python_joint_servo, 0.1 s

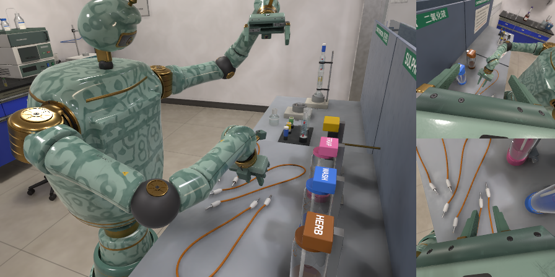R joints 79 8 -82 91 -130 76 -24, 457 128 144, 9 50 -86, 99 -12 3, 32. L joints 89 64 -30 90 -86 113 -68, 441 295 538, 21 -87 -45, -97 -23 -1, 110. Torso joints 325. Base. Camera 649 -618 643, -38 83 -42, 92 40 -5
right.servo_j([1.378, 0.135, -1.437, 1.581, -2.274, 1.333, -0.417])
right.gripper.move(0.032)
left.servo_j([1.551, 1.109, -0.524, 1.578, -1.501, 1.970, -1.180])
left.gripper.move(0.110)
torso.move(0.325)
base.move(0.000, 0.000, 0.000)

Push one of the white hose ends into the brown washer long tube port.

right.servo_j([1.335, 0.032, -1.470, 1.394, -2.255, 1.290, -0.479])
left.servo_j([1.550, 1.110, -0.523, 1.578, -1.500, 1.969, -1.180])
